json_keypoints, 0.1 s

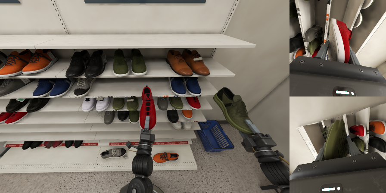R 420 -540 1062, 100 -7 5, 5 1 -100, 54. L 451 -18 1058, 98 -12 13, -13 2 99, 52. Base. Head 0 42. Camera 134 -1 1530, 74 0 -67, 0 -100 0
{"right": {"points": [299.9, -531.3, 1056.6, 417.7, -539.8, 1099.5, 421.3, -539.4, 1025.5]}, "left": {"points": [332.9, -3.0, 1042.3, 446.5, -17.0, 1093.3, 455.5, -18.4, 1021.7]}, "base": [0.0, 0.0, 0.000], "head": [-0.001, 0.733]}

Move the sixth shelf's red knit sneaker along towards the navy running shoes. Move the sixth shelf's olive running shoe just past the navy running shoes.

{"right": {"points": [310.1, -527.6, 1057.1, 427.7, -536.8, 1096.2, 431.5, -536.9, 1032.0]}, "left": {"points": [341.4, -0.2, 1040.9, 454.6, -15.3, 1089.1, 463.6, -16.6, 1027.3]}, "head": [0.000, 0.733]}
